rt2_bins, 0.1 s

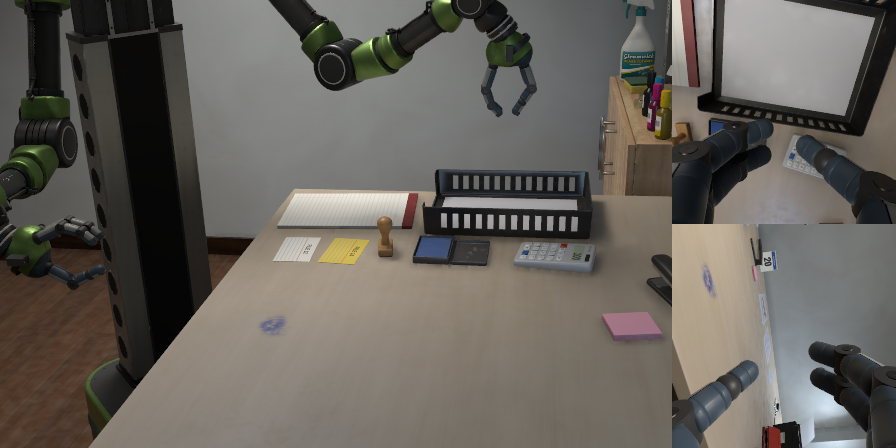R 595 -344 162, 70 72 0, 0 0 100, 39, tips 0 -29 146, 12 28 147, -12 28 147. L 636 520 260, -1 -1 -100, 65 76 -2, 18, tips 0 18 146, 12 -17 147, -12 -17 147. Camera 1964 -700 714, -80 48 -36, 53 84 -6

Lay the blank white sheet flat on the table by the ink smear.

0 128 128 121 128 128 128 175 128 128 128 128 128 128 128 128 128 128 128 121 128 128 128 218 128 128 128 128 128 128 128 128 128
